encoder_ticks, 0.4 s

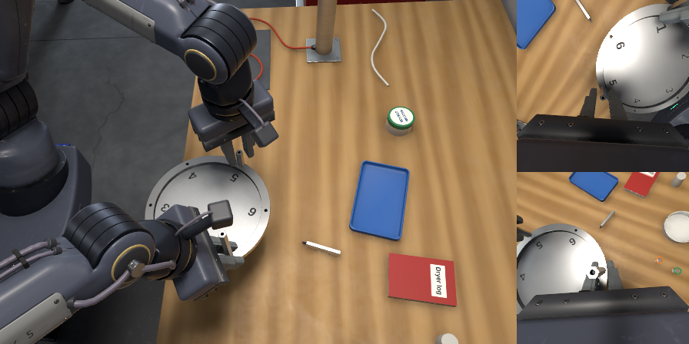R joints 14 36 50 101 -57 45 -151, 523 -29 973, 40 31 -86, 52 -85 -6, 14. L joints -15 33 3 78 -22 77 149, 516 131 1000, 0 1 -100, -82 -57 0, 21. Torso joints 463. Camera 625 -235 1547, -12 52 -85, 99 11 -7
2203,2458,2611,3196,1399,2559,331,14,1876,2420,2084,2936,1800,2921,3745,21,463

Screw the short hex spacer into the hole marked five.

2216,2459,2622,3194,1415,2556,320,0,1879,2421,2089,2935,1799,2923,3726,0,463
